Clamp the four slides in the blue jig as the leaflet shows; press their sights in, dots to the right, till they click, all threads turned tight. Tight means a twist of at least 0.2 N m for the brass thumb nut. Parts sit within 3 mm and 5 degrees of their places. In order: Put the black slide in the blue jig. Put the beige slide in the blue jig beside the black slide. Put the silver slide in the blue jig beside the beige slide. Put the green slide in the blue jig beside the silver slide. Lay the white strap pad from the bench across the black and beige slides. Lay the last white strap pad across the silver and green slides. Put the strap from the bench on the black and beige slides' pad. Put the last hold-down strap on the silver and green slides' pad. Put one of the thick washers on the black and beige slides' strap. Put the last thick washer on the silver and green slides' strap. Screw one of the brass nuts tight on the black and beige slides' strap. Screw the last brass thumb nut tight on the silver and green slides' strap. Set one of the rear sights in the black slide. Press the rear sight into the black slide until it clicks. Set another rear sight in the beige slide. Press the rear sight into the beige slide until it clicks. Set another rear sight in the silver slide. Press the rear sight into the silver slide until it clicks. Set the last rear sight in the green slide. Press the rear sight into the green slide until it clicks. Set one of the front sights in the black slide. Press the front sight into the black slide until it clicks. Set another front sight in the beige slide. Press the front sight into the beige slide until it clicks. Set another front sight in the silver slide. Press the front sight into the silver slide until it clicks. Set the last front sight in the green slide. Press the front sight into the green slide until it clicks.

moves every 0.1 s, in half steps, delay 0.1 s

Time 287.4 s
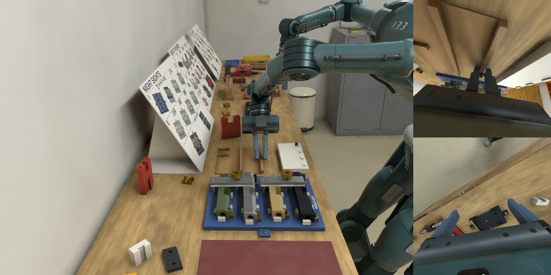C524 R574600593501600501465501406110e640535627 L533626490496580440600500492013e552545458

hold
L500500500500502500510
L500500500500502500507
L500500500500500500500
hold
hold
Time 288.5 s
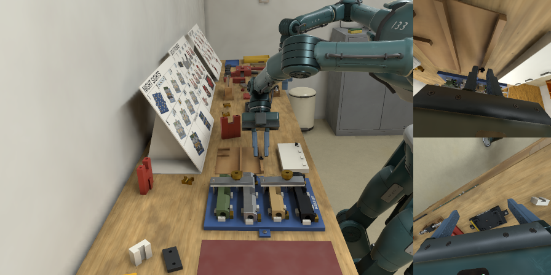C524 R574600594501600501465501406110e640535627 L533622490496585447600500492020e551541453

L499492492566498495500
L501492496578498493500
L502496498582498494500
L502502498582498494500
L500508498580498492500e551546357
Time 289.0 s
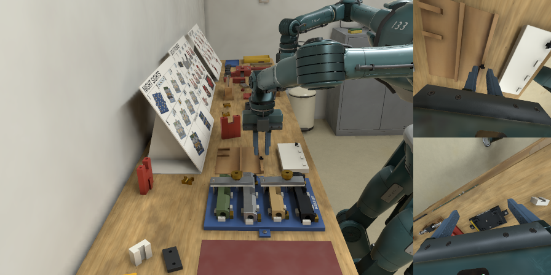C524 R574600593501600501465501406110e640535627 L533621488500598520600501494020e554543412

L499510496576498493500
L499508496560498496500
L499506496540498497500
L500504498520500499500
hold
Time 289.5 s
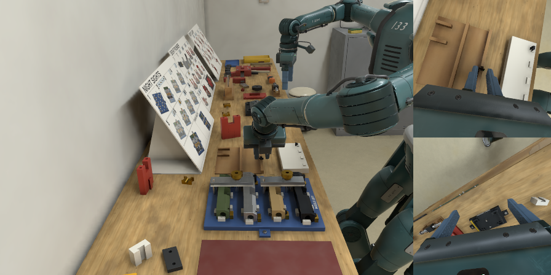C524 R574600593501600501465501406110e640535627 L532623487502583556600501496020e565553393

L500500500
hold
L500502502
L498508502502502500500
L496514503502506500500
L498516502
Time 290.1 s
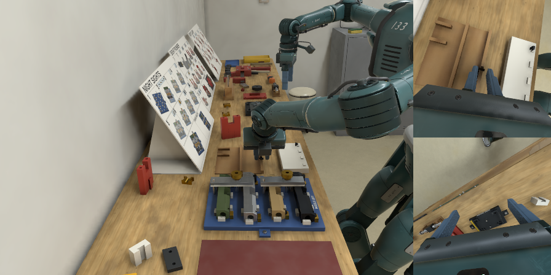C524 R574600593501600501465501406110e640535627 L532624487503582557600501494020e565554393

L500514502
L500508500
hold
hold
L500500500500500500497
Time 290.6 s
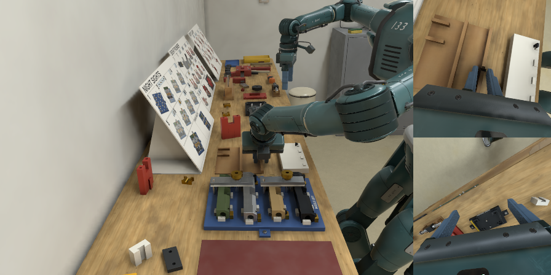C524 R574600593501600501465501406110e640535627 L532626487503582557600501493020e564555394

L500500500500500500496
hold
L500500500500500500497
hold
L500500500500500500497
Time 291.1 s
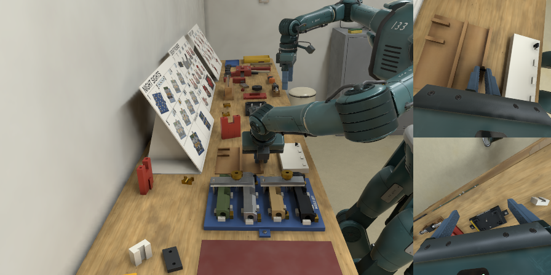C524 R574600593501600501465501406110e640535627 L532626487503582557600501493013e564555394

hold
hold
L500500500500500500496
L500500500500500500509
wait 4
L500486500
L500474500498498498500
L499470496495492493500
L499476492490482488500
L496484489485472484500
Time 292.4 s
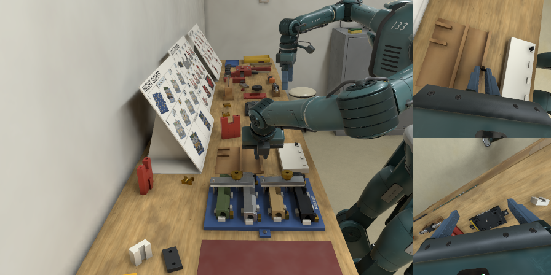C524 R574600593501600501465501406110e640535627 L532621487504584555600497498013e564552393

L496492489482464481500
L496494487480462479500
L496492487481460481500e490472512
L496492487481458483500e490470514
L496492487481458483500
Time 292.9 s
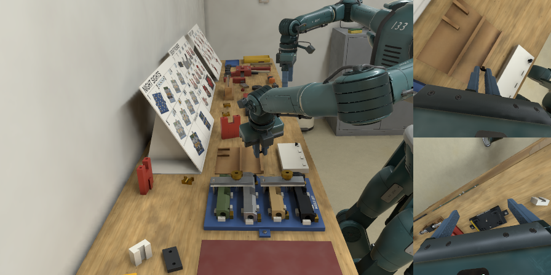C524 R574600593501600501465501406110e640535627 L531619483503591542593482533013e562545396

L496494487481460485500
L495494485482458487500
L496492487482456487500
L496492487482456489500
L496492487480456491500
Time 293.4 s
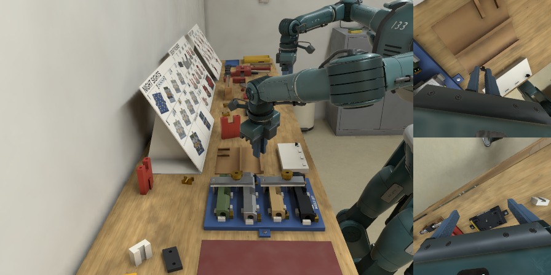C524 R574600593501600501465501406110e640535627 L530616479502597525567480572013e560541400

L496492487480456491500
L496492487483456493500
L495492485483456495500
L495492485481456497500e493476519
L496490487481456497500
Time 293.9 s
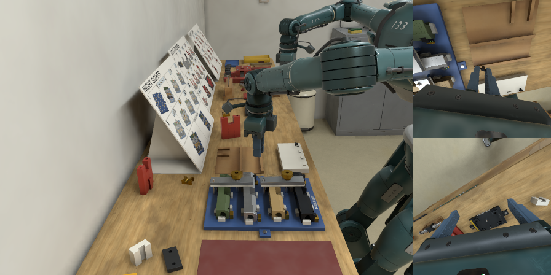C524 R574600593501600501465501406110e640535627 L529614476501599511535490593013e557536405

L496492489486462498500
L496494490488468500500
L499496494492482501500
L500498498
hold
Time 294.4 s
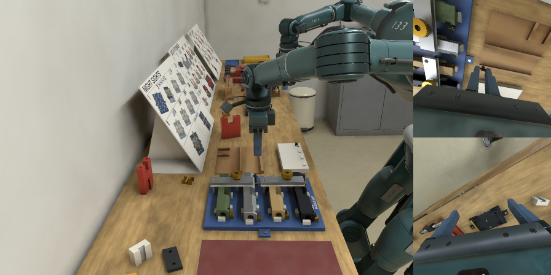C524 R574600593501600501465501406110e640535627 L528612474500600500508500600013e556533408

hold
L497498480
L495496458
L493494444502498500500
L492496441
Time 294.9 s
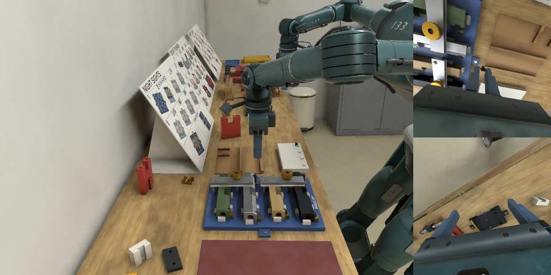C524 R574600593501600501465501406110e640535627 L527612466500600500508500600013e559534402

L491496439
L493496438
L493496436502500500500
L493498436504500499500
L493498436506498499500e537502455
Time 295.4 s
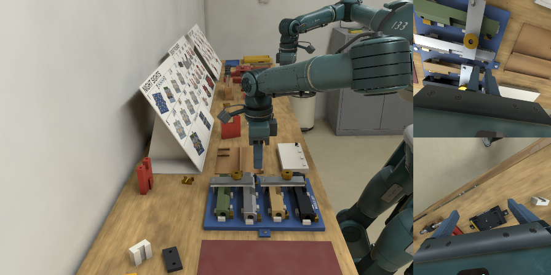C524 R574600593501600501465501406110e640535627 L525611447500600503508497600013e568535389

L493498436506498499500
L493500436506498499500
L495502434506498499500
L493502434506498499500
L493502434506498499500
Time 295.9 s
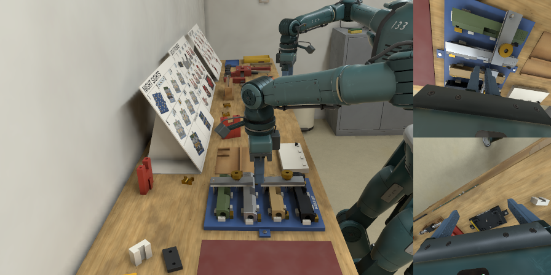C524 R574600593501600501465501406110e640535627 L523611431501600508506492600013e578537379

L493502436508498499500
L495504438508498499500
L495514448
L496524462502498500500
L497532480
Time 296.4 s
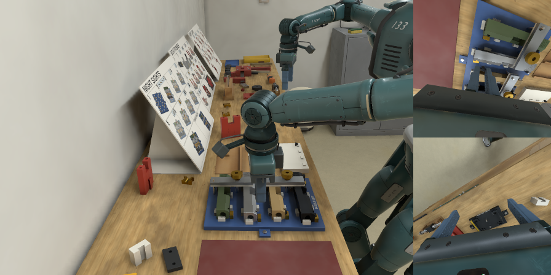C524 R574600593501600501465501406110e640535627 L522614416502599513504487599013e585541373

L499532494
L500520500
L500508500
hold
hold
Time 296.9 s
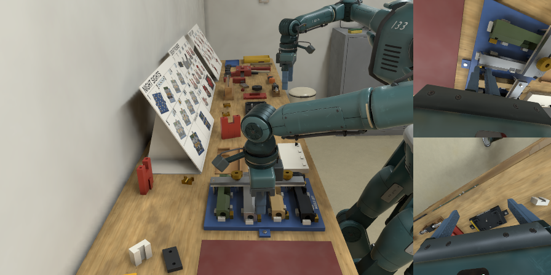C524 R574600593501600501465501406110e640535627 L522618415501599513504487599013e585542373

L502498500502502500504
hold
L500500498
L500504498
L500504498
L497502496
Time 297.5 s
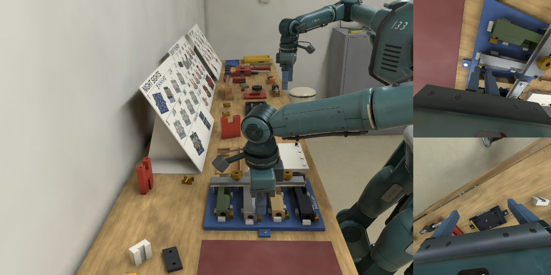C524 R574600593501600501465501406110e640535627 L522619415502599514505486599013e585542373

L497502496498500500500
L497502496494500501500
L497502496490500502500
L498502498486500502500e486488511
L498504500484500501500
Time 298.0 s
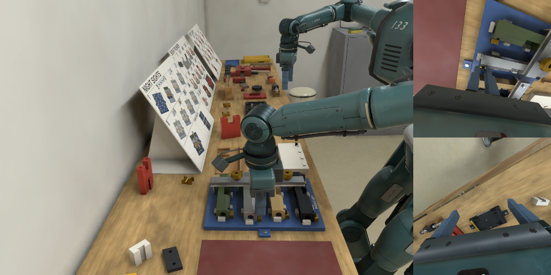C524 R574600594501600501465501406110e640534627 L522619414501600509505491599013e584541374

L498504500484500501500
L498504502490500502500
L499506504
L501506504
hold
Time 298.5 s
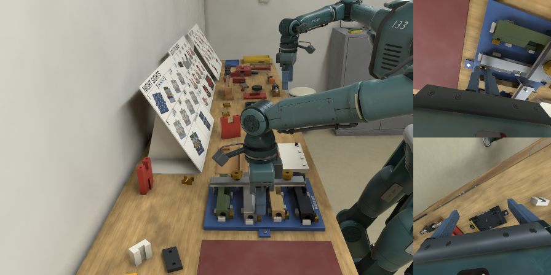C524 R574600593501600501465501406110e640534627 L522619415500600499505501600013e581540376

hold
L501500504504500499500
L501494504506500499500
L502492502510500498500
L502496500514500498500
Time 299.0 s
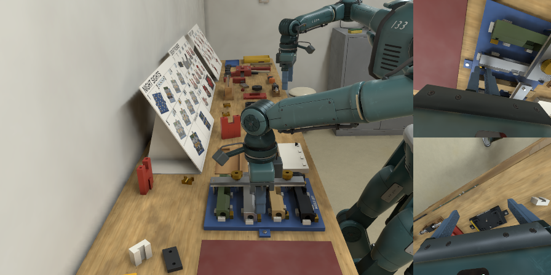C524 R574600594501600501465501406110e640534627 L522618415501600503505497600013e583540375

L500500500516500499500
L500500500516500499500
hold
L500498500504500499500
hold
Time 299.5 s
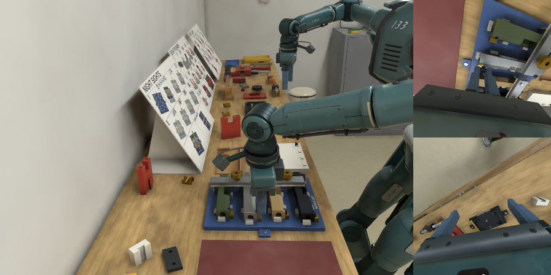C524 R574600593501600501465501406110e640534627 L522618415501599514505486599013e585541373

hold
L500504500
L500508498
L499508496
L499504496
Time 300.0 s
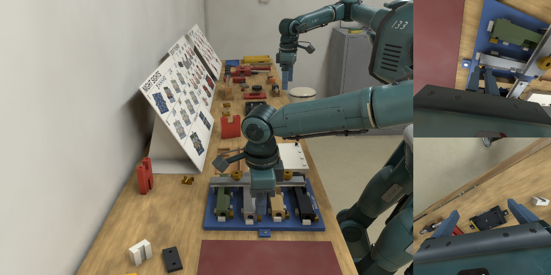C524 R574600593501600501465501406110e640534627 L522619415501599514505486599013e585541373

L497502496498500500500
L497500496494500501500
L497502496490500502500
L498502500486500500500
L498504500484500501500
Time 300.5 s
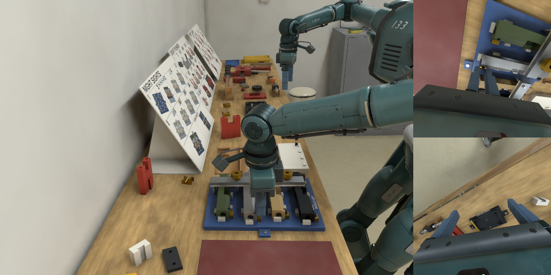C524 R574600593501600501465501406110e640534627 L522619414501600505505495600013e583541374

L498504502484500503500
L499504504490500502500
L501506504
hold
hold
hold
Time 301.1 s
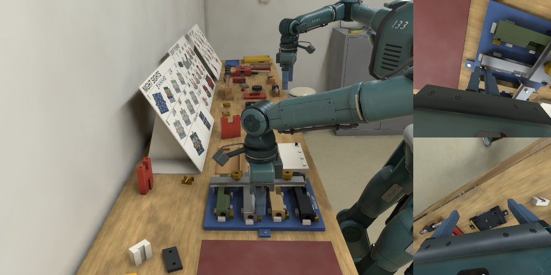C524 R574600593501600501465501406110e640534627 L522619414500600499505501600013e582540376

L501508506
hold
L501508504
L500506502
L502506502
L507506503
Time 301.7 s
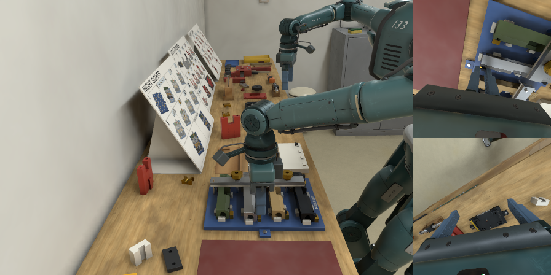C524 R574600593501600501465501406110e640534627 L522619415500600499505501600013e582540375

hold
hold
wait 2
L498496500502500500500
L496490501506500499500
L496490501510500498500
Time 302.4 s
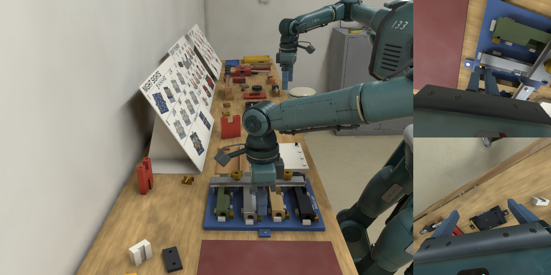C524 R574600593501600501465501406110e640534627 L522619415500600500505500600013e582540375

L500496502514500498500
L500500502516500499500
L500498500516500499500
L500498500510500500500
hold
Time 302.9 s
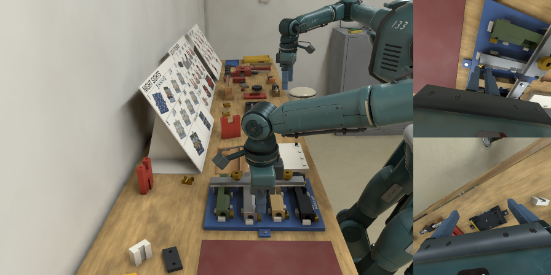C524 R574600593501600501465501406110e640534627 L522617415501599513505487599013e585541373

hold
L500502500
L502504502
L502506502
L500508502
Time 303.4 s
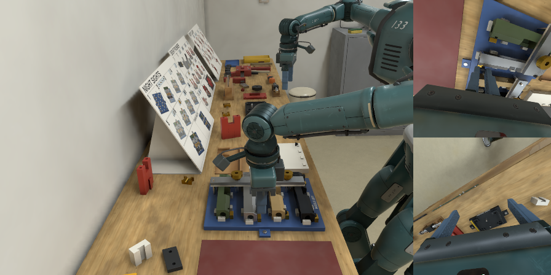C524 R574600593501600501465501406110e640534627 L523618415501599513505487599013e585541373

L498506498
L497502496
L497500496498500500500
L497500496496500499500
L497500496490500500500
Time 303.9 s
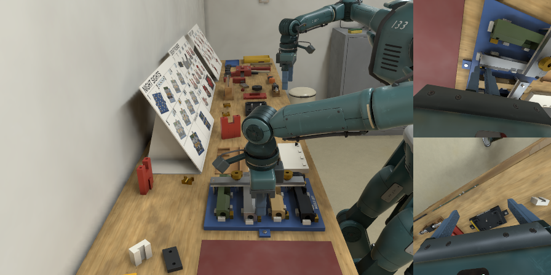C524 R574600594501600501465501406110e640534627 L522619415501599512505488599013e584542374

L498502498486500502500
L498502498482500503500
L498502498484500503500
L498504500490500502500
L498504502
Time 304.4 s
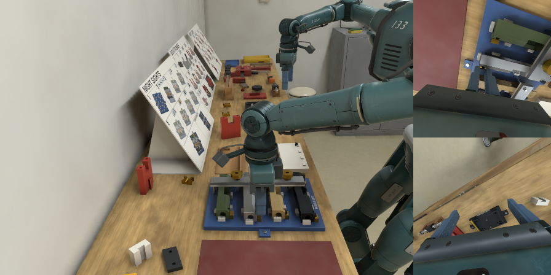C524 R574600594501600501465501406110e640534627 L522619415500600500505500600013e582541375

L500504502
L500504502
hold
L500502500
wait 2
L500502500500500500510
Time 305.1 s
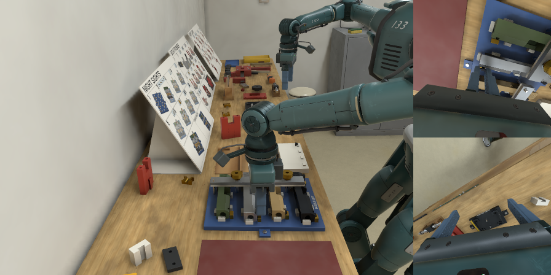C524 R574600593501600501465501406110e640534627 L522619415500600500505500600013e582541375

L500502500500500500505
hold
hold
L501500506
L505496515500504500500
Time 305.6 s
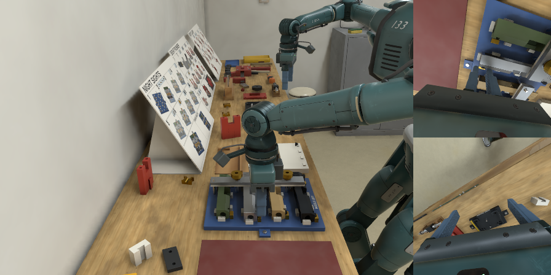C524 R574600593501600501465501406110e640534627 L522619416500600500505500600018e582541375

L506498521500506500500
L505506515e491494508
L501514508500502500500
L499512504
L498508502
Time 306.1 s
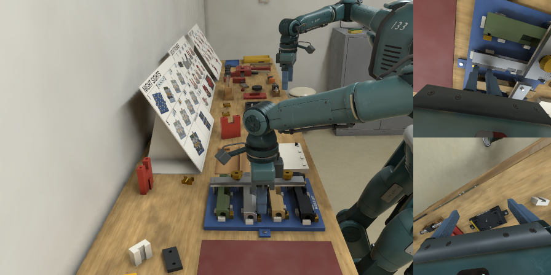C524 R574600593501600501465501406110e640535627 L523621419500600500508500600018e580540377

L498504500
hold
hold
L498512500
L498522500
L498530498
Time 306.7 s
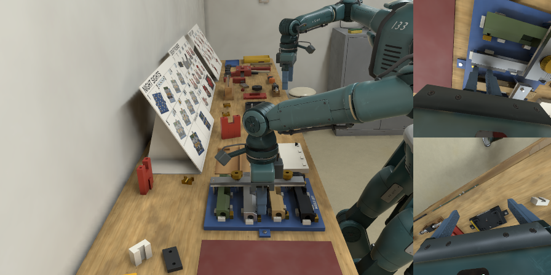C524 R574600594501600501465501406110e640535627 L523621419500600499508501600018e580540377

L498536498
hold
hold
hold
hold
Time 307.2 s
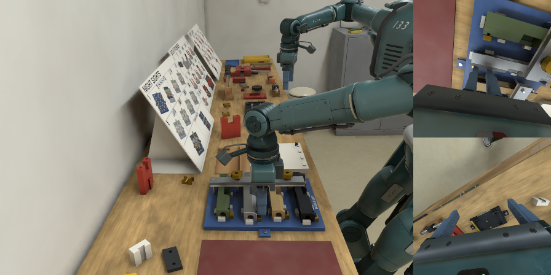C524 R575600594501600501465501406110e640535627 L523622419499600498508502600018e579540377

L498520498
L498506498
L498502498
hold
hold
hold
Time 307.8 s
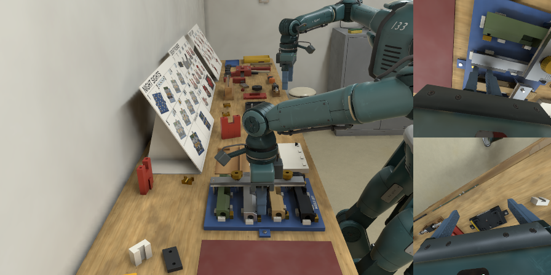C524 R574600594501600501465501406110e640535627 L523621419500600499508501600018e580540377

L498500500
L500480500
L501456506500506500500
L513438528500530502500
L528438554500556500503
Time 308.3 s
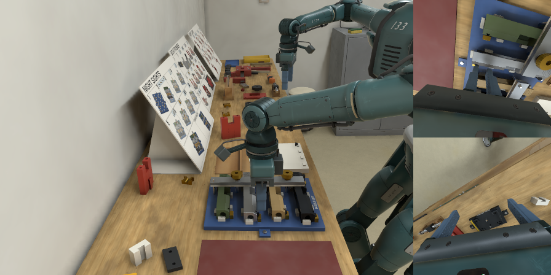C524 R574600593501600501465501406110e640535627 L523615420500600499512501599018e581539376

L540460578500580500500e484478515
L544486594500596500500
L549498599500604500500
L550502601500606498500
L550500601500606500500e452486551
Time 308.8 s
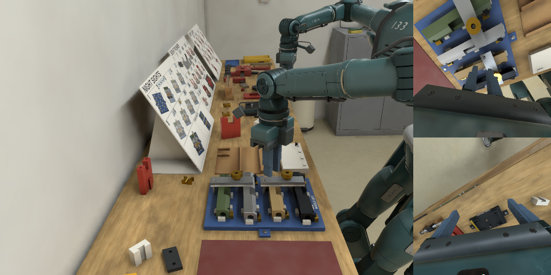C524 R574600593501600501465501406110e640535627 L534608443499600500581501558021e573535383

L550500601500604500500e451482557
L549500599500604500500e450486565
L549500599500604498500e450492574
L548500601500606498500e451496579
L548500601502604500500e456494587
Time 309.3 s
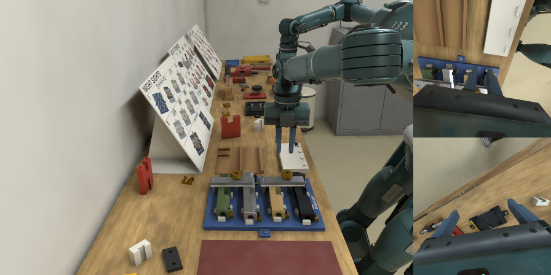C524 R574600593501600501465501406110e640535627 L549608474500600500590500456021e559532402

L547502599502604500500e461496594
L547500599500604500500e466498599
L545502596500602500500e473506602
L542508590500594500500e480508595
L535520571502576500500
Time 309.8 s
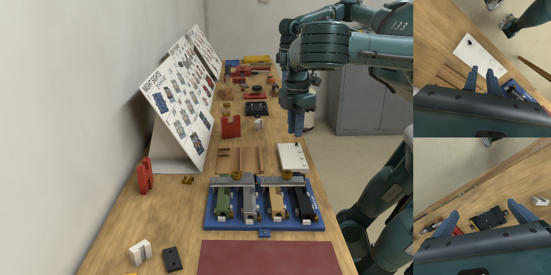C524 R574600594501600501465501406110e640534627 L560608498500600500525500403021e551532429

L525532552502554500500
L511542527500528500500
L503542508500510500500
L500526500
hold
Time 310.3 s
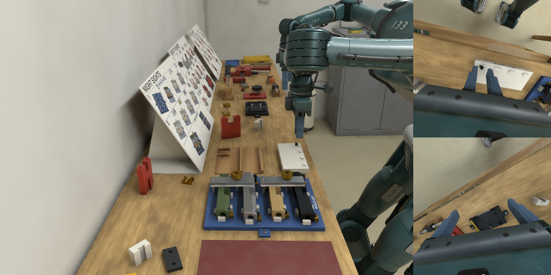C524 R574600593501600501465501406110e640534627 L565618508500600501491501400021e550537437

hold
hold
L500512500
L500524500
L500526500
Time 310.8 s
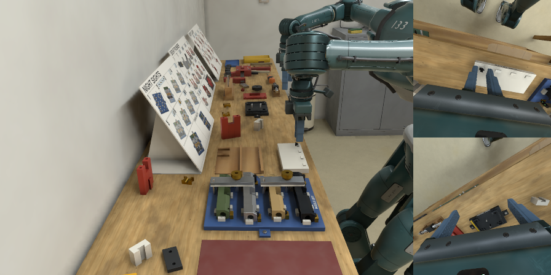C524 R574600593501600501465501406110e640534627 L565620507500600501491501400021e549539438

L500520500
L500512500500498500500
hold
hold
hold
L500500500500500500497
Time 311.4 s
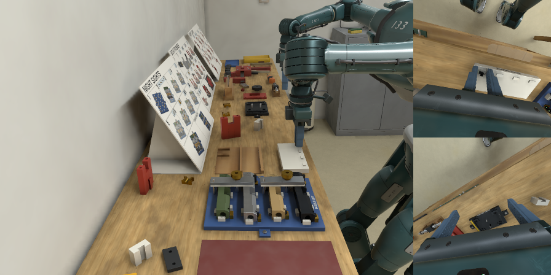C524 R574600593501600501465501406110e640534627 L565623508500600501492501400021e549541438

hold
L500500500500500500497
hold
L500500500500500500497
hold
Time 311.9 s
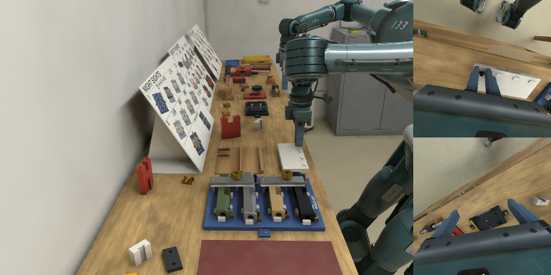C524 R574600593501600501465501406110e640534627 L565623508500600501492501400013e549541438

hold
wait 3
L500484500
L497468496
L487466484
L475474470
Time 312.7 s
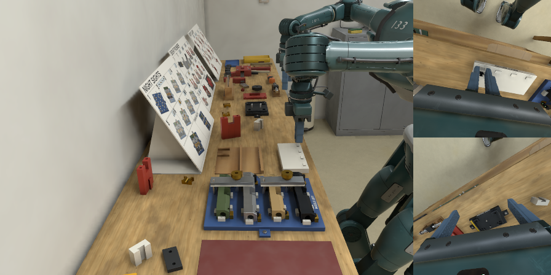C524 R574600594501600501465501406110e640534627 L564618506500600501492501400013e550538436

L464484457
L459490450
L456492447e510486441
L456492447
L457492449
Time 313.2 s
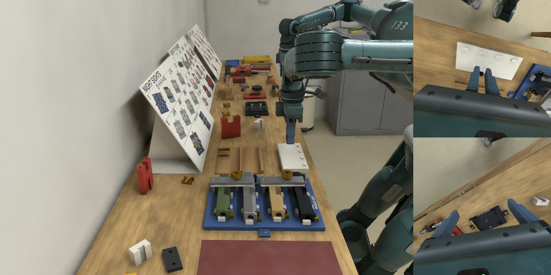C524 R574600593501600501465501406110e640535627 L553615493500600501492501400013e552535421

L456494447
L454492447
L454492447
L455492449
L457492449
